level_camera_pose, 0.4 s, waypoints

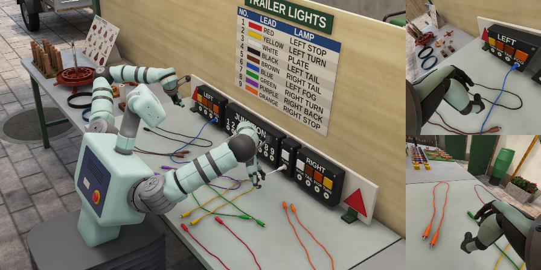R 223 1014 1396, 50 86 -13, -36 7 -93, 22, tips 13 15 91, 13 64 91, 5 37 62. L -95 927 1863, 44 90 -7, 38 -26 -89, 12, tips 15 -22 90, 14 -57 91, 5 -37 62. Base. Camera 1918, 0 50 87, 100 0 0
R556754599550586487464507407022t500500500i500500500m500500500 L476732716544590493538474411012t500500500i500500500m500500500 B500500500

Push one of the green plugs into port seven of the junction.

R548768579535587465428501431022t501500500m500500501 Lm500500501
